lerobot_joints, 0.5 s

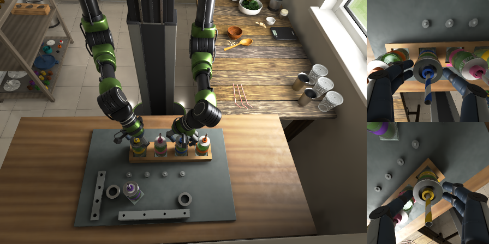R joints -16 3 97 23 -68 142, 510 -53 1005, -1 -1 -100, -62 -79 1, 57, tips 0 -37 145, 12 37 146, -12 36 146. L joints -2 9 90 40 -100 92, 512 137 1005, 0 0 -100, -12 -99 0, 57, tips 0 38 145, 12 -36 146, -12 -37 146. Torso joints 838. Base. Camera 890 77 1808, -50 7 -86, 4 100 6
{"right_j1.pos": -16.5, "right_j2.pos": 3.0, "right_j3.pos": 97.0, "right_j4.pos": 23.5, "right_j5.pos": -67.8, "right_j6.pos": 141.9, "right_grip.pos": 45, "right_thumb_x.pos": 0.0, "right_thumb_y.pos": -37.4, "right_thumb_z.pos": 145.4, "right_index_x.pos": 11.5, "right_index_y.pos": 36.9, "right_index_z.pos": 146.3, "right_middle_x.pos": -11.5, "right_middle_y.pos": 36.5, "right_middle_z.pos": 146.3, "left_j1.pos": -2.0, "left_j2.pos": 8.6, "left_j3.pos": 90.2, "left_j4.pos": 40.3, "left_j5.pos": -99.6, "left_j6.pos": 92.0, "left_grip.pos": 45, "left_thumb_x.pos": 0.0, "left_thumb_y.pos": 37.6, "left_thumb_z.pos": 145.2, "left_index_x.pos": 11.5, "left_index_y.pos": -36.5, "left_index_z.pos": 146.3, "left_middle_x.pos": -11.5, "left_middle_y.pos": -37.0, "left_middle_z.pos": 146.3, "t1.pos": 838.3, "forward.pos": 0.0, "left.pos": 0.0, "turn_left.pos": 0.0}

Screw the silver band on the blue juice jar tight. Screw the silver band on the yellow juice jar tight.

{"right_j1.pos": -13.2, "right_j2.pos": 14.4, "right_j3.pos": 82.6, "right_j4.pos": 39.5, "right_j5.pos": -105.9, "right_j6.pos": 81.3, "right_grip.pos": 48, "right_thumb_x.pos": 0.0, "right_thumb_y.pos": -37.7, "right_thumb_z.pos": 145.5, "right_index_x.pos": 11.5, "right_index_y.pos": 37.0, "right_index_z.pos": 146.3, "right_middle_x.pos": -11.5, "right_middle_y.pos": 37.0, "right_middle_z.pos": 146.3, "left_j1.pos": -7.7, "left_j2.pos": -1.6, "left_j3.pos": 102.2, "left_j4.pos": 15.0, "left_j5.pos": -63.1, "left_j6.pos": 156.8, "left_grip.pos": 47, "left_thumb_x.pos": 0.0, "left_thumb_y.pos": 37.0, "left_thumb_z.pos": 145.2, "left_index_x.pos": 11.5, "left_index_y.pos": -36.5, "left_index_z.pos": 146.3, "left_middle_x.pos": -11.5, "left_middle_y.pos": -36.9, "left_middle_z.pos": 146.3, "t1.pos": 838.4, "forward.pos": 0.2, "left.pos": 0.1, "turn_left.pos": 0.0}
